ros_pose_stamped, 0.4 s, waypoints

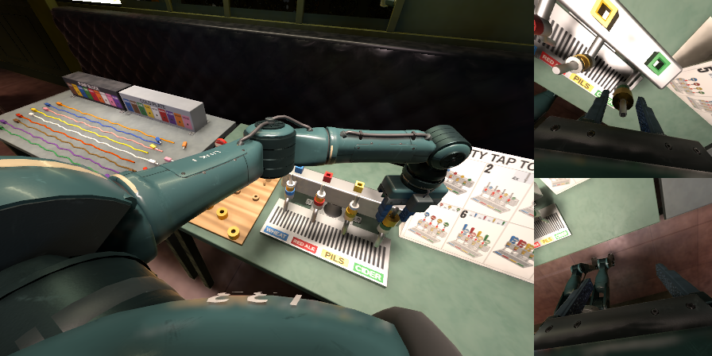R 309 -368 384, 0 0 -100, 0 -100 0, 110. L 517 -58 151, 0 0 -100, 53 -85 0, 47. Base. Head 32 45. Camera 99 43 586, 60 37 -71, 52 -85 0
right_pose: {position: {x: 0.3094, y: -0.3680, z: 0.3839}, orientation: {x: 1.000, y: 0.000, z: 0.000, w: 0.000}}
right_gripper: {position: 0.1100}
left_pose: {position: {x: 0.5165, y: -0.0583, z: 0.1511}, orientation: {x: -0.962, y: -0.275, z: -0.002, w: 0.001}}
left_gripper: {position: 0.0474}
base: {forward: 0.0000, left: 0.0000, turn_left: 0.000}
head: {pan: 0.551, tilt: 0.786}

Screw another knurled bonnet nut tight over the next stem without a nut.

right_pose: {position: {x: 0.3090, y: -0.3680, z: 0.3839}, orientation: {x: 1.000, y: 0.000, z: 0.000, w: 0.000}}
left_pose: {position: {x: 0.5086, y: -0.0404, z: 0.2066}, orientation: {x: -0.960, y: -0.278, z: 0.001, w: 0.000}}
head: {pan: 0.550, tilt: 0.786}
